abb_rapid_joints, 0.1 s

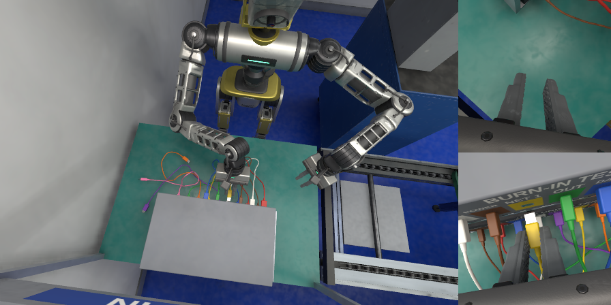R joints 53 8 -49 95 25 -105 51, 523 -30 188, 46 0 -89, 2 -100 0, 14. L joints 69 64 -68 112 86 -76 -10, 444 233 192, 19 -28 -94, -82 -57 0, 22. Torso joints 455. Base. Camera 666 -43 971, -35 -1 -94, -14 99 4
T_ROB_R: MoveAbsJ [52.5,7.9,-49.3,95.1,24.7,-104.9,50.9], vmax, fine, tool0;
T_ROB_R: g_MoveTo 13.9;
T_ROB_L: MoveAbsJ [68.8,64.3,-68.4,111.9,86.1,-75.7,-9.9], vmax, fine, tool0;
T_ROB_L: g_MoveTo 21.8;
Set_torso [454.7];
Set_base [0.0,0.0,0.0];

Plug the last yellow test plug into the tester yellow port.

T_ROB_R: MoveAbsJ [53.1,7.6,-49.0,93.3,25.0,-104.0,50.0], vmax, fine, tool0;
T_ROB_R: g_MoveTo 0.0;
